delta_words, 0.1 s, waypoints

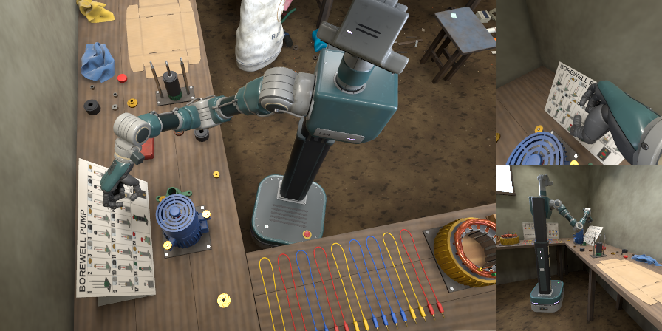R -317 925 318, 25 87 -43, -86 0 -50, 11, tips 17 29 106, 17 65 108, 6 44 74, -10 40 66, -21 39 60. Base. Camera 2036, 2 90 43, 100 -3 0

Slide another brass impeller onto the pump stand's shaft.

R left 1 away 1 tipaway 0 close 1t500500500i500500500m499500500r500500499l500500500 B493510580
